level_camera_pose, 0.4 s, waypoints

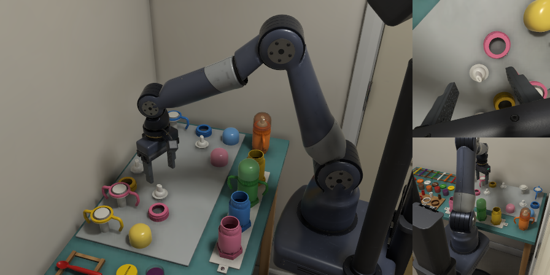R -136 753 906, 0 100 0, -66 0 -76, 72. Base. Camera 883, -1 58 82, 100 1 0
R466688477500600500434500424072 B500500500

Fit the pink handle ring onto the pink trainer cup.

R435697475499600500469500405072
